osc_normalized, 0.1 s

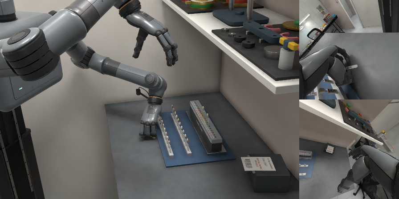R 496 96 470, 0 0 -100, 100 0 0, 96, tips 17 -13 122, 29 106 123, 6 107 125, -18 107 121. L 331 370 5, 0 0 -100, -12 99 0, 10, tips 18 -28 107, 26 -65 109, 6 -44 75, -13 -40 67. Base. Camera 890 -783 804, -38 81 -44, 91 41 -4

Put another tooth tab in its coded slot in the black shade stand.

[0.000, 0.000, 0.000, 0.000, 0.000, 0.000, -1.00, 0.000, 0.000, 0.000, 0.000, 0.000, 0.000, 0.000, 0.000, 0.000, 0.000, 0.000, 0.000, 0.002, 0.001, -0.008, 0.000, 0.000, 0.000, 0.80, 0.000, 0.000, 0.000, 0.000, 0.000, 0.000, 0.000, 0.000, 0.000, 0.000, 0.000, 0.000, 0.000, 0.000, 0.000]
